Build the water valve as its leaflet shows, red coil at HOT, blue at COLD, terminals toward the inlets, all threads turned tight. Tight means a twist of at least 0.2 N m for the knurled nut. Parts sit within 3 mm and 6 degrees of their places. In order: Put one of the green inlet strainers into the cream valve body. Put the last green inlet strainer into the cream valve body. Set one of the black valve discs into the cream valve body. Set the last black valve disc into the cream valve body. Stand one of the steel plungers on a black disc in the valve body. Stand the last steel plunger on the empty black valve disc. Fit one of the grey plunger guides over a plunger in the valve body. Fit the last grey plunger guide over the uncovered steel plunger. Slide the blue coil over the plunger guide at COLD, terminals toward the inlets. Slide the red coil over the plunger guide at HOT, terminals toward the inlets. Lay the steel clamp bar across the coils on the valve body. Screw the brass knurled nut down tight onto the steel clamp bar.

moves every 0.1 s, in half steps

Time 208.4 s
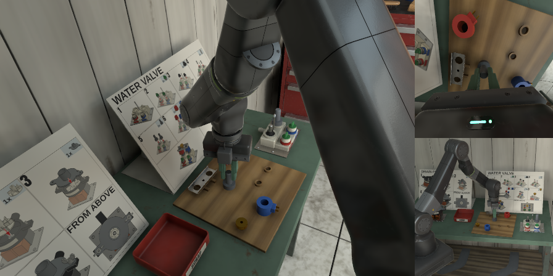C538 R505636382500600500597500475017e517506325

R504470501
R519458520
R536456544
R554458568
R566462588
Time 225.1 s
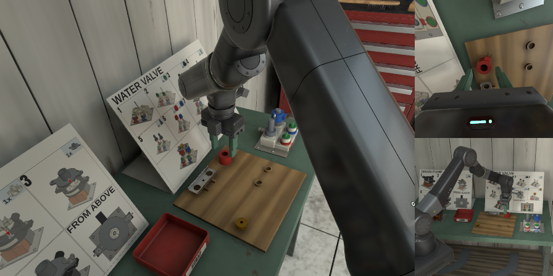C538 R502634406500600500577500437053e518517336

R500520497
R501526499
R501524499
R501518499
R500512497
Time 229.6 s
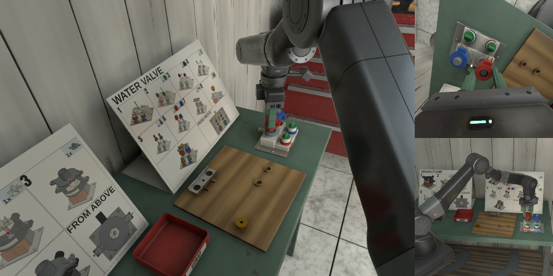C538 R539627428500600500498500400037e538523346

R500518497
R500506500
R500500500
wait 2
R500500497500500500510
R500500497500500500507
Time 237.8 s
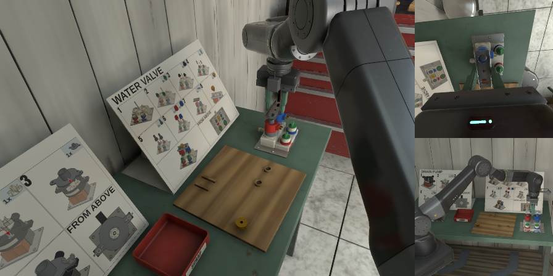C538 R543620434500600501587500451032e541526348

hold
R498504496
R498512496
R500514497
R500510497
R500508497
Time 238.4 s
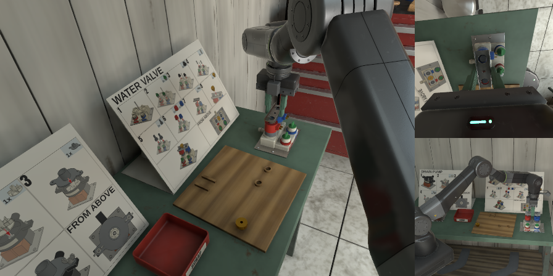C538 R543623434500600500587500451032e540527349

R500508497
R499508499
R499506499
R499502499
R500500497
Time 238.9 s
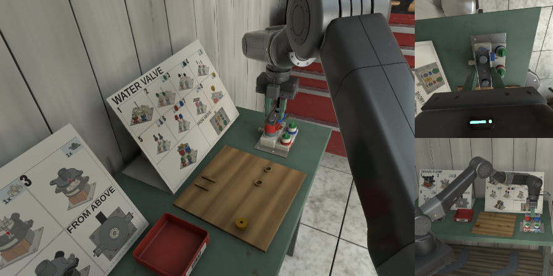C538 R543626434500600501587500451032e540528349

hold
hold
R500500497500500500510
R500500497500500500507
hold
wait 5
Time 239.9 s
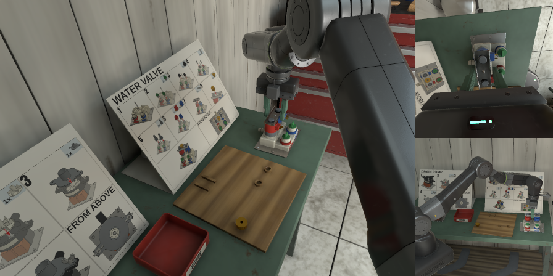C538 R543626434500600500587500451039e540528349

R499480499
R497464494500498500503
R489456471500484500500
R479462440500468500500
R466482410500450500500
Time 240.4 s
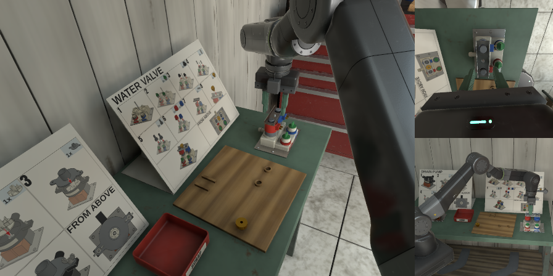C538 R541618428500600501592500462042e540519344

R457506387500434500500
R452520378500428500500
R453522376499428499500
R453522376499428499500
R453522376500428500500
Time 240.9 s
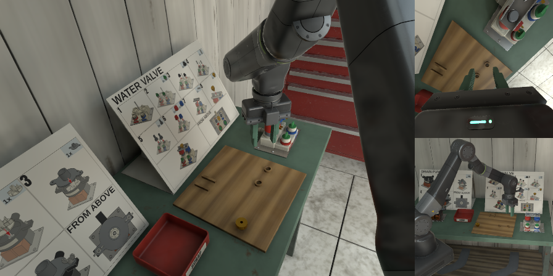C538 R528623396500600500596500527042e533502328

R453522376500428500500
R453522376499428499500
R455524378499430499500
R455524380500430500500
R461524391499436501500
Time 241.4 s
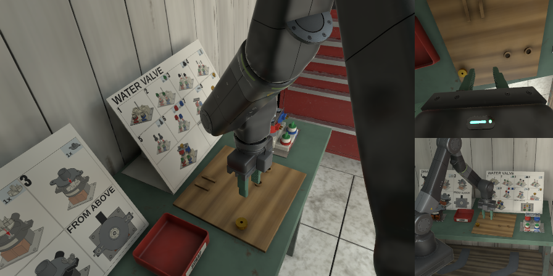C538 R515630363500600501558499582042e524493313

R467524408499448501500
R479524443500468500500
R492520473500484500500
R498514490
R500508497
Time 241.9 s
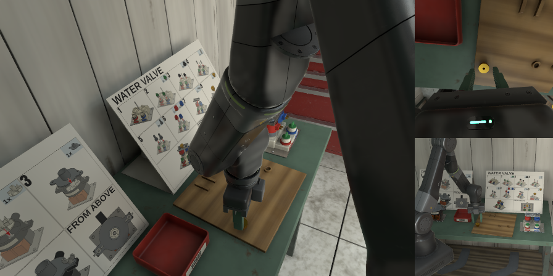C538 R510636349500600501533499594042e518493310

hold
hold
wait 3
R503498500
hold
hold
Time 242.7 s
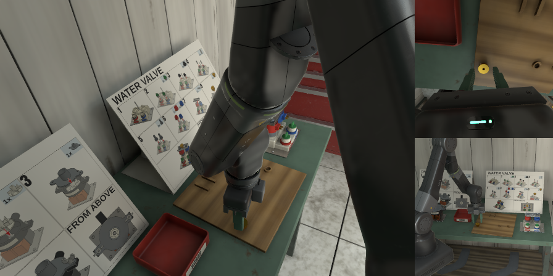C538 R510636350500600501533499594042e518494310

hold
R501510499
R501520499
R501526499
R501524499
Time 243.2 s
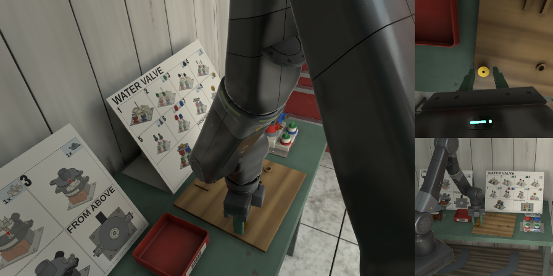C538 R510641350500600501533499594042e516496313

R501514499
hold
hold
R500498497500500500460
hold
R500500500
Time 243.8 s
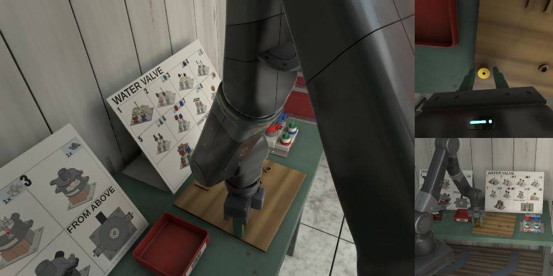C538 R510642349500600501533499594042e515498314

hold
hold
R501498499
hold
hold
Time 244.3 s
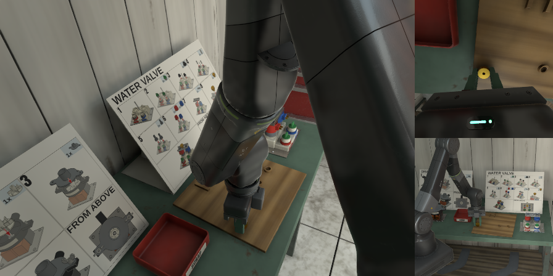C538 R510642350500600501533499594026e515498314

hold
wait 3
R501486499
R503470503500498500500
R513460528500482500500
R523456558500464500500
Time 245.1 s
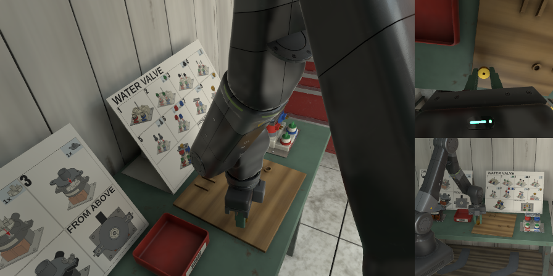C538 R511637352500600501528499596026e518495312

R535460589500446500500
R545464608500432500500
R548468617500426500500
R547470618501424499500
R547470618501424499500
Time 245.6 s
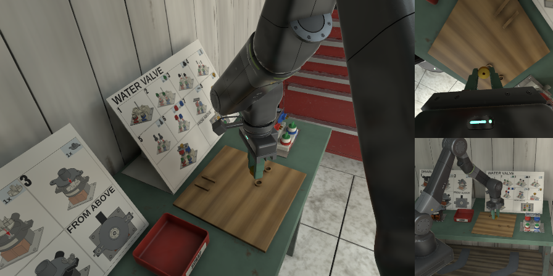C538 R522627381500600500467500594026e529498322

R547468618501426499500
R547468618503426500500
R547470618503424500500
R547470618500424500500
R545470617500426500500
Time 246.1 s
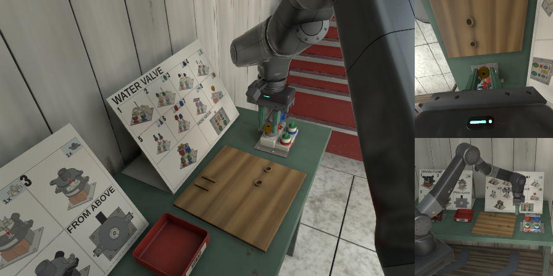C538 R535619414500600500413500550026e537510336

R542476606503434500500
R534484588503444500500
R521498557501464499500
R511508526500482500500
R502508507501492501500
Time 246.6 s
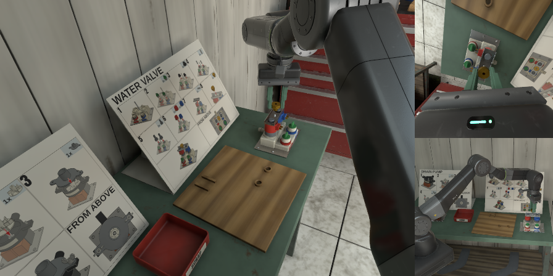C538 R543617434500600499400500509026e541525348

R500502500
hold
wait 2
R497498497
R496498496
hold
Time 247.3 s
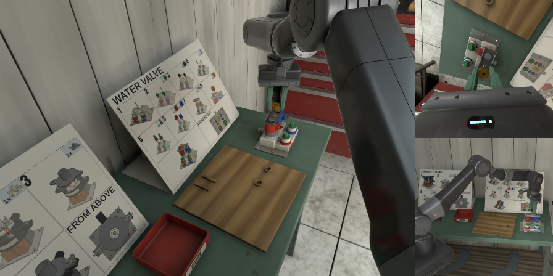C538 R543618434500600500400500508026e541525348

hold
hold
R500506497
R500514497
R500514497
R500508497
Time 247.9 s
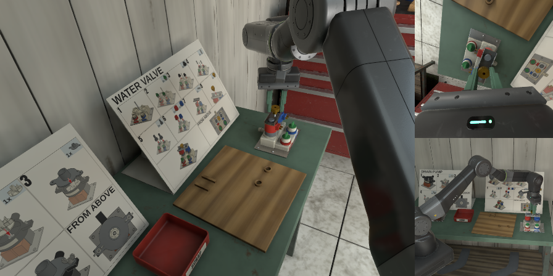C538 R543620434500600500400500508026e541526348

R500506497
R500506497
hold
hold
hold
hold
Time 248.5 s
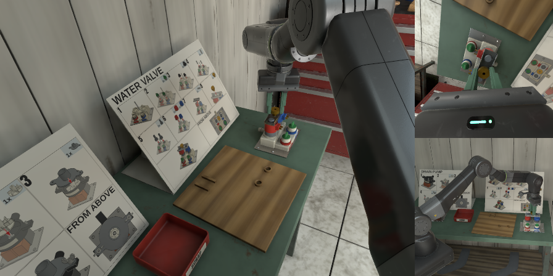C538 R543622434500600500400500508026e541526349

R500500497500550500500
R500500497500600500500
R500500497500616500500
R500500497500616500500
R500500497500618500500
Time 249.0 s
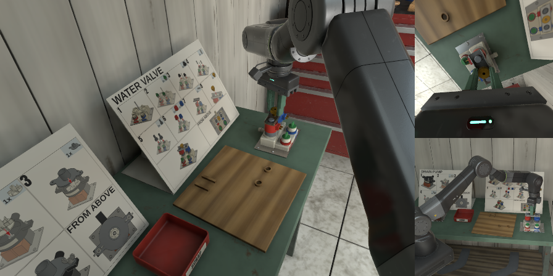C538 R543622434500600500446500584026e541526349

R500500497500618500500
R500500497500618500500
R500500497500618500500
R500500497500618500500
R500500497500618500500
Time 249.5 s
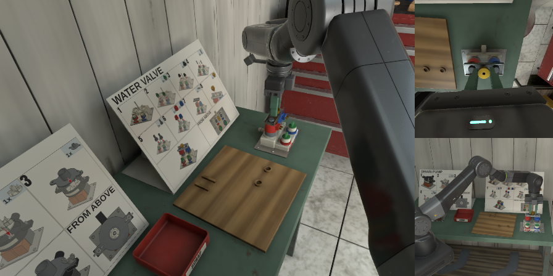C538 R543622434500600500552500586026e541527349

R500500497500618500500
R500500497501618501500
R500500497501618501500
R500500497500618500500
R498500496500618500500
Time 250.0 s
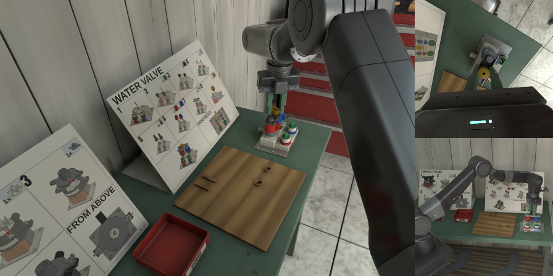C538 R543622434500600501600500491026e541526349

R498500496500618500500
R498500496499618501500
R500500497499618501500
R500500497500618500500
R500500497500618500500
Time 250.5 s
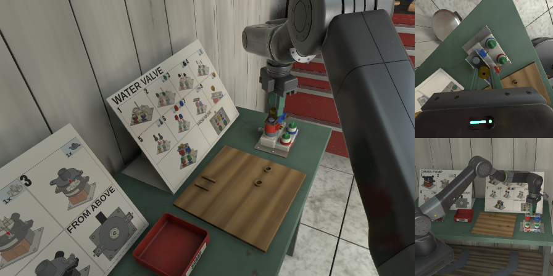C538 R543622434500600500536500407026e541527349

R498500496501618501500
R498500496501618501500
R500500497500618500500
R500500497500618500500
R500500497500618500500
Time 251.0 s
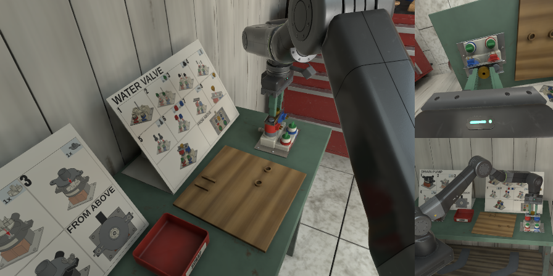C538 R543622434500600500432500427026e541526349

R500500497500610500500
R500500497500568500500
R500500497500524500500
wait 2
R500500497500498500510
R500500497500498500507
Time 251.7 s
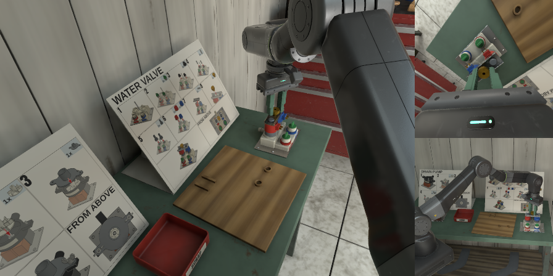C538 R543622434500600500408500461026e541527349

hold
hold
R499498499500492500500
R499496499500450500500
R499496499500406500500
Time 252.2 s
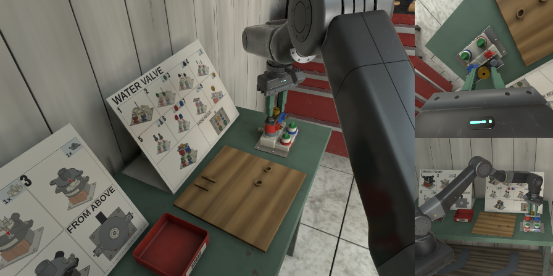C538 R543622434500600500416500447033e541527349

R500496497500386500500
R500498497500382500500
R500498497500382500500
R499498499500382500500
R499498499500382500500
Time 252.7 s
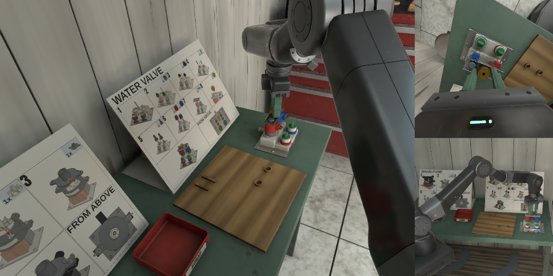C538 R543622434500600500509500400033e540527349

R500498497500382500500
R500498497500382500500
R500496497500382500500
R500498497500382500500
R500498497500382500500
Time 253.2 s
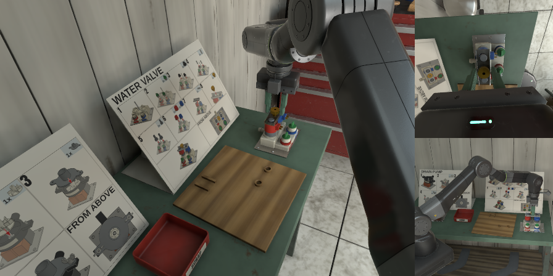C538 R543622434500600500594500465033e541527349

R500498497500384500500
R499498499500384500500
R499498499500382500500
R500498497501382499500
R500496497501382499500
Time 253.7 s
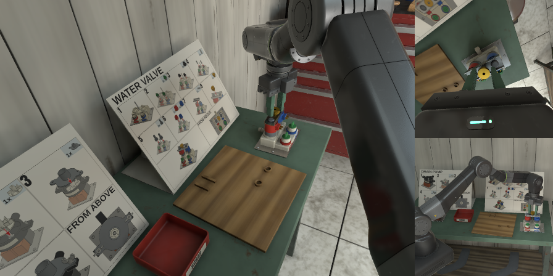C538 R543622434500600500573500568033e541527349

R498496496500382500500
R500498497500382500500
R500500497500382500500
R500498497500382500500
R499498499501382499500
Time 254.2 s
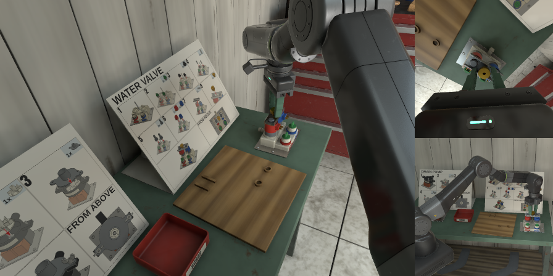C538 R543622434500600500471500596033e541527349

R499498499501382499500
R500498497500382500500
R500498497500382500500
R500498497500390500468
R499496499500432500500
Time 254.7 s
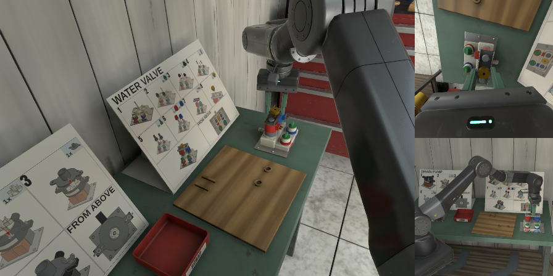C538 R543622434500600500402500518033e541526349

hold
R500498497
R500498497500500500500
hold
hold
hold
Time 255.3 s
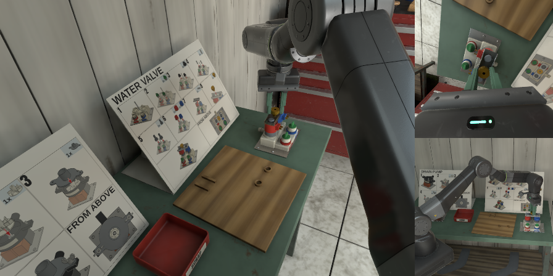C538 R543622434500600500400500508026e541527349

R500498497500550500500
R500498497500598500500
R500498497500616500500
R498498496500618500500
R498498496500618500500
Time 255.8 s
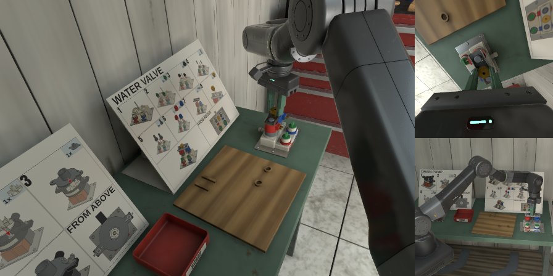C538 R543622434500600500446500584026e541526349

R498498496500618500500
R500498497500618500500
R500498497500618500500
R500498497500618500500
R500498497500618500500
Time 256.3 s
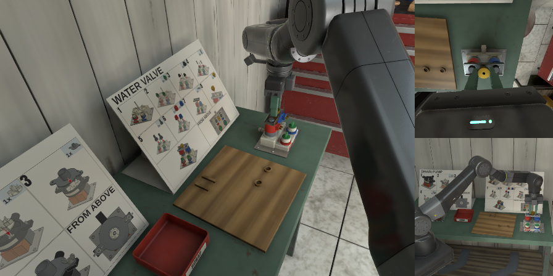C538 R543622434500600500552500585026e541526349

R500498497500618500500
R499498499500618500500
R499498499500618500500
R500498497500618500500
R500498497500618500500
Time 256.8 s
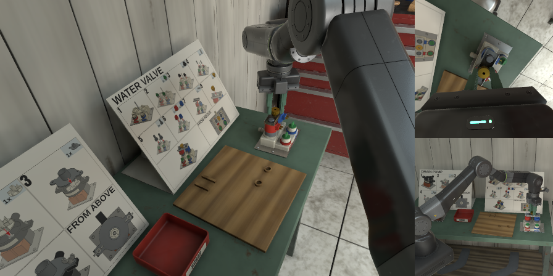C538 R543622434500600500600500491026e541527349

R500498497500618500500
R500498497500618500500
R500498497500618500500
R500498497500618500500
R500498497500618500500
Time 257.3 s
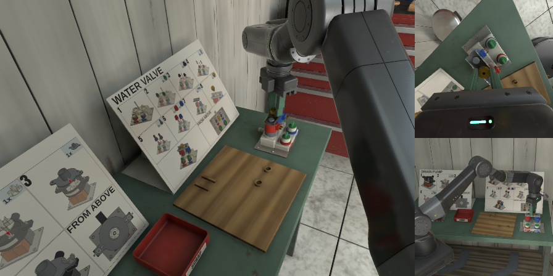C538 R543622434500600500536500407026e541527349

R500498497500618500500
R500498497500618500500
R500498497500618500500
R500498497500618500500
R500498497500618500500
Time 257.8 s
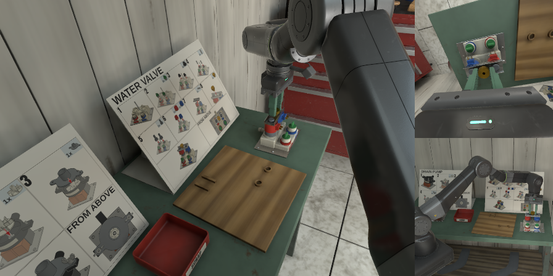C538 R543622434500600500432500427026e541527349

R500498497500610500500
R500498497500568500500
R500498497500524500500
hold
hold
R500498497500500500510
R500498497500500500507
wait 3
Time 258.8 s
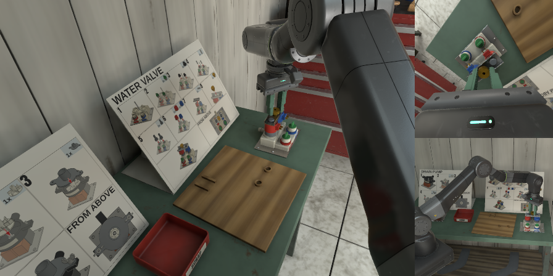C538 R543622434500600500408500461026e541527349

hold
hold
hold
R499498499500490500500
R499498499500450500500
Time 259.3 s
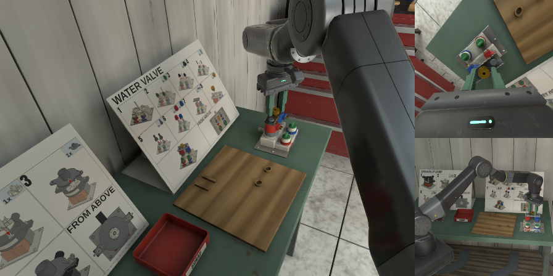C538 R543622434500600500411500454033e541527349

R498498496501406499500
R498498496501386499500
R500498497500382500500
R500498497500382500500
R500498497500382500500
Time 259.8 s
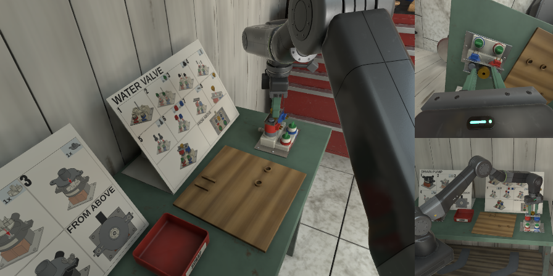C538 R543622434500600501498501400033e541526349

R499498499500382500500
R499498499500384500500
R500498497500384500500
R500498497500382500500
R500498497499382499500
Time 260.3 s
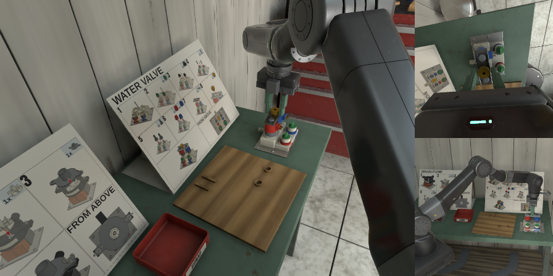C538 R543622434500600500589500454033e541526349

R500498497501382499500
R499498499501382499500
R500496497500382500500
R500498497500382500500
R500498497500382500500
